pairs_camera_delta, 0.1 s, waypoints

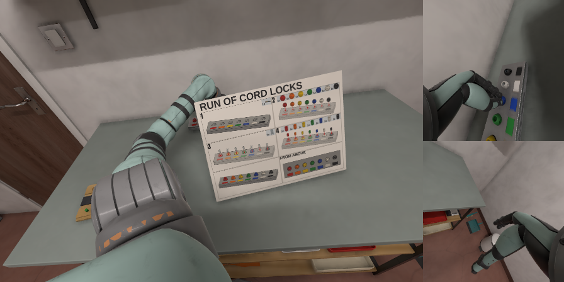R 434 190 66, 13 72 68, 88 -40 26, 81, tips 13 -10 103, 18 89 104, 3 90 105. L 63 -121 809, 13 72 68, -63 59 -50, 0, tips 13 -32 104, 20 -44 106, 6 -47 105. Base. Head 62 39. Camera 516, -13 -72 -68

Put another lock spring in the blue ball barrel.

R: position x=+0 y=+0 z=+0 thumb thumb_x=+0 thumb_y=+0 thumb_z=+0 index index_x=+0 index_y=+0 index_z=+0 | L: position x=+0 y=+0 z=-2 rotation rx=+0.1 ry=+0.1 rz=+0.2 grip=-1 thumb thumb_x=-1 thumb_y=-1 thumb_z=+0 index index_x=+0 index_y=+0 index_z=+0 middle middle_x=+0 middle_y=+0 middle_z=-1 | base forward=+0 left=+0 turn_left=+0.0 | head pan=-0.1 tilt=+0.0
